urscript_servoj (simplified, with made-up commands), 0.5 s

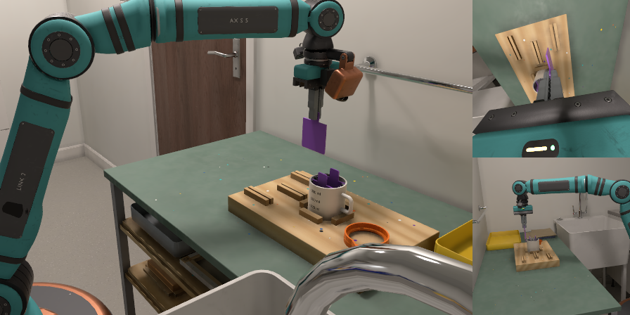R joints -41 17 74 0 89 67, 638 510 247, 0 0 -100, 43 90 0, 2. Base. Camera 983 -550 574, -43 82 -37, 89 46 -1
servoj([-0.7220, 0.2975, 1.2836, 0.0052, 1.5571, 1.1622])
rq_move(251)
set_base([0.000, 0.000, 0.0000])

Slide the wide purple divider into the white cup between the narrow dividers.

servoj([-0.5833, 0.2958, 1.2838, 0.0016, 1.5598, 1.0236])
rq_move(255)
set_base([0.000, 0.000, 0.0004])
